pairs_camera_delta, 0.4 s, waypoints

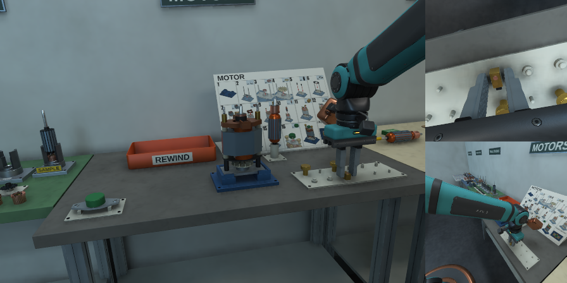R 338 75 705, 5 96 27, -99 10 -14, 23. Base. Camera 313, -6 -96 -28

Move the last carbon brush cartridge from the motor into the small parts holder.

position x=-88 y=-135 z=-18 rotation rx=+0.4 ry=+0.1 rz=-0.3 grip=+3 | base forward=+0 left=+0 turn_left=+0.0
